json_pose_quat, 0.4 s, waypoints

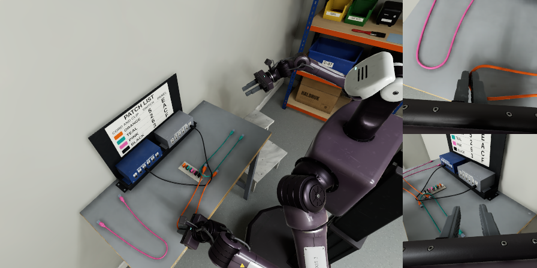R 555 -159 234, 42 82 -39, 89 -45 0, 30. L 332 490 61, 62 25 -74, 38 -92 0, 4. Base. Camera 42 587 965, 50 -41 -76, -69 -72 -6
{"right": {"position": [0.555, -0.159, 0.234], "rotation": [0.291, -0.709, -0.436, -0.472], "gripper": 0.030}, "left": {"position": [0.332, 0.490, 0.061], "rotation": [0.069, -0.916, -0.182, -0.352], "gripper": 0.004}, "base": [0.000, 0.000, 0.000]}

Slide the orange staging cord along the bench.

{"right": {"position": [0.555, -0.158, 0.235]}, "left": {"position": [0.316, 0.552, 0.065], "rotation": [0.079, -0.912, -0.201, -0.347], "gripper": 0.000}}
